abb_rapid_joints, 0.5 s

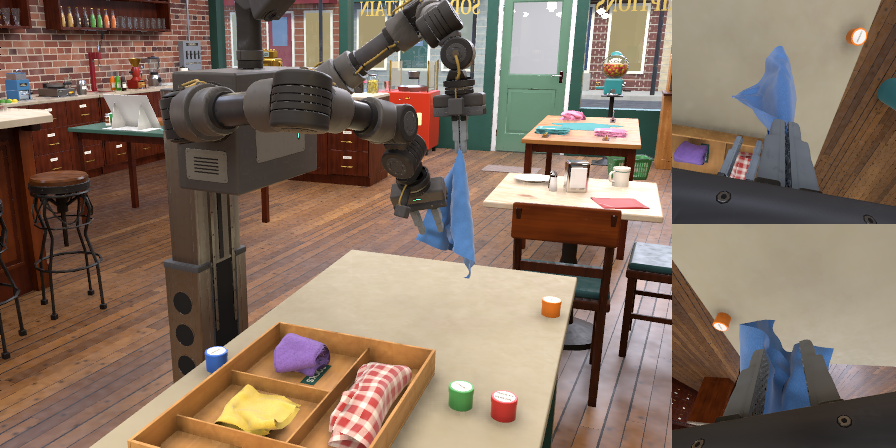R joints 100 24 -107 106 -42 3 71, 525 -17 266, 10 54 -83, -96 -17 -22, 30. L joints 127 13 -112 94 -73 31 84, 542 116 422, 8 -2 -100, 99 9 8, 2. Torso joints 822. Base. Camera 1000 -1350 657, -45 85 -26, 88 47 0
T_ROB_R: MoveAbsJ [99.7,24.3,-106.6,106.4,-42.0,3.2,70.7], vmax, fine, tool0;
T_ROB_R: g_MoveTo 30.0;
T_ROB_L: MoveAbsJ [127.2,13.5,-112.4,94.0,-72.6,30.6,84.5], vmax, fine, tool0;
T_ROB_L: g_MoveTo 1.7;
Set_torso [822.3];
Set_base [0.0,0.0,0.0];

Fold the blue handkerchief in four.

T_ROB_R: MoveAbsJ [92.7,30.4,-104.0,110.9,-37.4,-4.9,82.8], vmax, fine, tool0;
T_ROB_L: g_MoveTo 0.0;
